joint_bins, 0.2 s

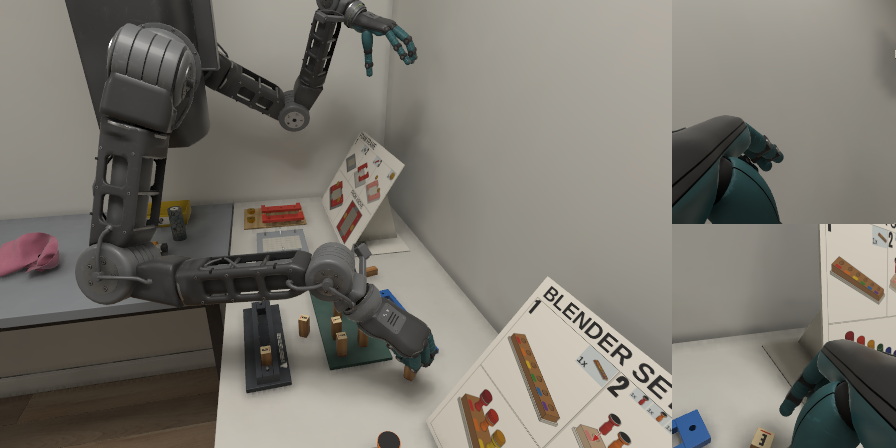R joints -21 12 25 114 14 -55 38, 421 -473 67, 28 20 -94, 68 -73 5, 21, tips 15 21 125, 15 71 126, 6 43 74, -10 40 66. L joints 53 14 -22 117 45 -98 -1, 529 55 497, 33 -10 -94, -60 74 -29, 96, tips 15 12 123, 21 -106 124, 4 -106 125, -13 -107 122. Torso joints 443. Base. Camera 191 -927 562, 19 88 -44, 98 -20 1

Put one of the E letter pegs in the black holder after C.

127 133 120 123 121 134 141 40 128 131 128 128 125 128 128 128 128 128 128 128 129 128 128 128 128 128 128 255 128 128 128 128 128 128 128 128 128 128 128 128 127 128 128 128
